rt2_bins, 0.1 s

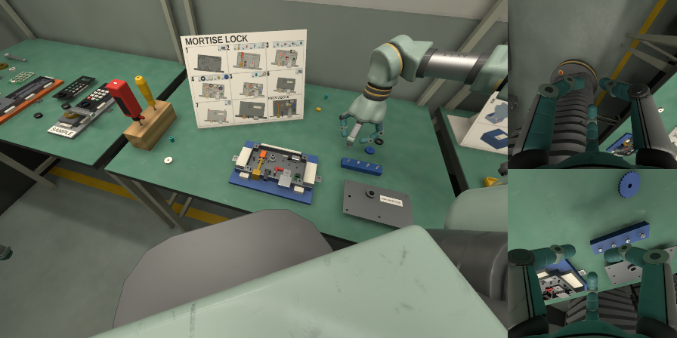R 407 -442 81, -15 8 -99, -99 -9 14, 44, tips 0 -36 138, 23 14 133, -24 14 133. L 301 426 170, 0 0 -100, 94 33 0, 41, tips 0 21 147, 18 -11 147, -37 -22 146. Base. Camera 93 -21 539, 54 -17 -82, -29 -96 0

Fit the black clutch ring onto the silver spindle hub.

0 130 115 128 127 125 131 190 128 128 128 128 128 128 128 128 128 128 128 128 128 128 128 182 128 128 128 128 128 128 128 128 128 128 128 128
